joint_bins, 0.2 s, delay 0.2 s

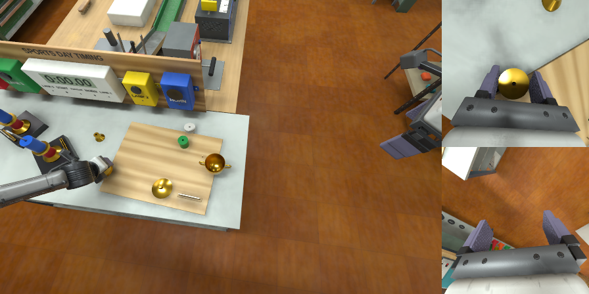R joints 95 67 -77 118 -81 100 3, 441 -330 1295, 6 6 -100, 75 -66 1, 94. L joints 53 73 -101 102 27 -44 -65, 420 495 892, 41 22 -88, 72 -68 17, 56. Torso joints 499. Base. Camera 220 6 1626, 42 4 -91, 10 -99 0

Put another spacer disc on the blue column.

128 128 128 128 128 128 128 255 138 141 133 136 140 120 108 126 128 128 128 128
